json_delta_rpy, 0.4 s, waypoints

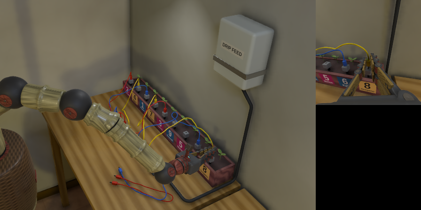R 936 -235 165, 90 41 -17, 42 -91 2, 13. Base. Camera 344 -1210 1141, 28 78 -56, 95 -31 3

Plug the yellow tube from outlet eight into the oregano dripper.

{"arm": {"position": {"x": 0.7, "y": 1.4, "z": -3.7}, "rotation": {"roll": -0.4, "pitch": -0.2, "yaw": -0.5}, "grip": 0.00}, "base": {"forward": 0.2, "left": -0.1, "turn_left": 0.0}}
